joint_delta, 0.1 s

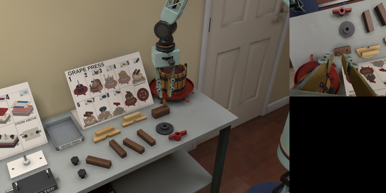R joints -35 44 115 0 22 55, 595 403 895, -1 0 -100, 35 94 -1, 33. Torso joints 187. Base. Camera -413 1122 1680, 72 -43 -55, -52 -85 -2

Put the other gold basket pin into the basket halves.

R498517503493477512500 B500500500
